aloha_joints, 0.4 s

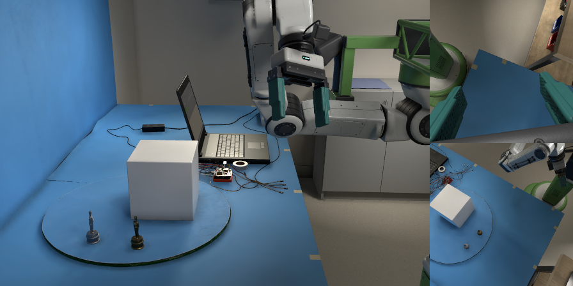R joints -95 89 -33 83 -94 114 -38, -26 364 489, -54 -5 -84, -48 84 26, 94. Torso joints 331. Camera -854 477 730, 94 6 -34, 6 -100 0
[-1.652, 1.545, -0.576, 1.446, -1.646, 1.984, -0.661, 1.00, 0.331]

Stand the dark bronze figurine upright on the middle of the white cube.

[-1.590, 1.511, -0.596, 1.507, -1.643, 1.939, -0.623, 1.00, 0.331]
